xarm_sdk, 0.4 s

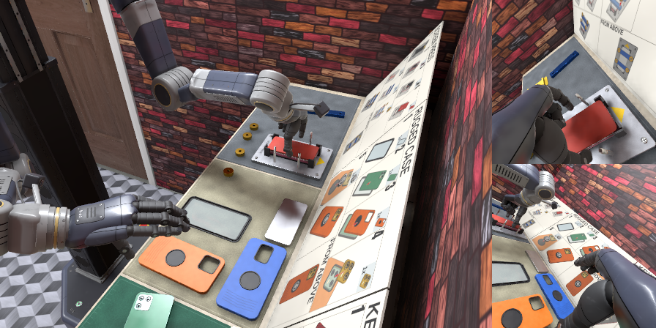R 436 -226 143, 40 36 -85, 63 56 53, 96, tips 15 -12 123, 21 106 124, 4 106 125, -13 107 122, -28 104 102. L 534 218 48, 5 0 -100, -1 -100 0, 46, tips 15 -5 122, 15 -89 123, 6 -43 74, -10 -41 65, -22 -40 58. Base. Camera 755 -508 635, -34 67 -66, 91 42 -3
right.set_servo_cartesian([435.7, -225.9, 143.1, 147.7, 0.0, 131.9])
right.set_gripper_position(850)
right.move_thumb(15.0, -12.0, 123.1)
right.move_index(21.1, 105.7, 124.2)
right.move_middle(4.0, 106.3, 125.3)
right.move_ring(-12.5, 106.7, 121.6)
right.move_little(-28.1, 104.4, 102.2)
left.set_servo_cartesian([533.9, 217.8, 47.9, -179.8, -2.8, -0.6])
left.set_gripper_position(406)
left.move_thumb(15.4, -5.2, 121.9)
left.move_index(15.3, -88.8, 123.1)
left.move_middle(6.5, -43.3, 73.9)
left.move_ring(-9.7, -41.1, 64.5)
left.move_little(-21.6, -39.9, 57.8)
base.move(0.0, 0.0, 0.0)

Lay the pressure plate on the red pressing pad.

right.set_servo_cartesian([435.6, -225.9, 143.1, 147.8, 0.0, 131.9])
left.set_servo_cartesian([534.1, 217.5, 87.9, -179.8, -2.8, -0.6])
left.set_gripper_position(407)
left.move_thumb(14.4, -5.2, 121.9)
left.move_index(15.4, -88.7, 123.2)
left.move_middle(6.5, -43.3, 74.1)
left.move_ring(-9.7, -40.1, 65.5)
left.move_little(-21.4, -39.0, 59.0)
